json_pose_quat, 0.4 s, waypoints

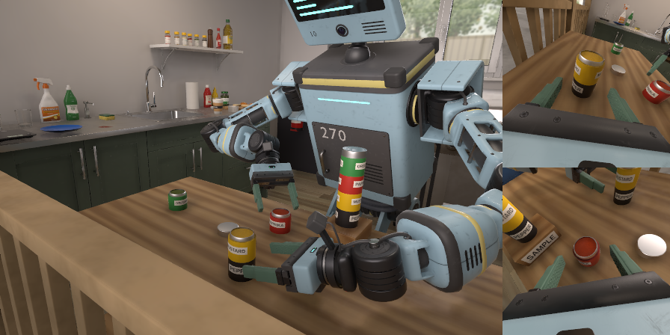R 418 2 905, 40 68 -61, 87 -50 2, 84. L 618 152 900, 23 -94 -27, -97 -24 1, 85. Base. Camera 1002 526 1236, -65 -70 -28, -74 68 2
{"right": {"position": [0.418, 0.002, 0.905], "rotation": [0.216, -0.774, -0.454, -0.386], "gripper": 0.084}, "left": {"position": [0.618, 0.152, 0.900], "rotation": [0.376, 0.630, -0.489, 0.472], "gripper": 0.085}, "base": [0.000, 0.000, 0.000]}

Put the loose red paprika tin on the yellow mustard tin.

{"right": {"position": [0.435, 0.032, 0.873], "rotation": [0.208, -0.781, -0.453, -0.375]}, "left": {"position": [0.632, 0.104, 0.882], "rotation": [0.376, 0.630, -0.489, 0.471]}}
